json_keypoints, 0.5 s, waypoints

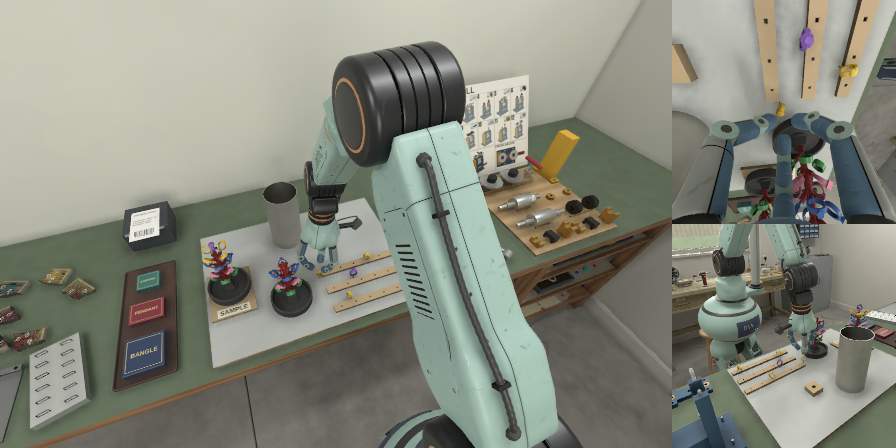R 454 -79 77, -6 14 -99, -68 72 14, 21, tips 0 -18 146, 16 9 147, -16 9 147. Base. Camera 37 164 736, 56 -40 -73, -58 -82 0
{"arm": {"points": [461.6, -95.0, 196.2, 468.2, -93.3, 74.6, 440.7, -64.0, 80.3], "thumb": [0.0, -17.9, 146.2], "index": [16.1, 9.4, 146.7], "middle": [-16.0, 9.1, 146.5]}, "base": [0.0, 0.0, 0.000]}

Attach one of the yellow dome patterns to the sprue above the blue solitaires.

{"arm": {"points": [460.9, -96.3, 164.1, 466.7, -91.7, 42.6, 438.1, -62.7, 49.4], "index": [16.4, 9.5, 146.8], "middle": [-15.8, 9.2, 146.5]}}
